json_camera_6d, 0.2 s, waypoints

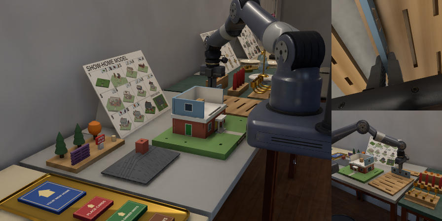R 220 -94 1740, 2 95 30, 84 15 -53, 7. Base. Camera 509, -1 -95 -30
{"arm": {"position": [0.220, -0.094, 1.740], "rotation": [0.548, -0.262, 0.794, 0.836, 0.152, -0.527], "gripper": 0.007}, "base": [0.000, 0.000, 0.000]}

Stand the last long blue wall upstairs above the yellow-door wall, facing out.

{"arm": {"position": [0.219, -0.151, 1.722], "rotation": [0.547, -0.260, 0.795, 0.837, 0.154, -0.525], "gripper": 0.000}, "base": [0.000, 0.001, 0.000]}
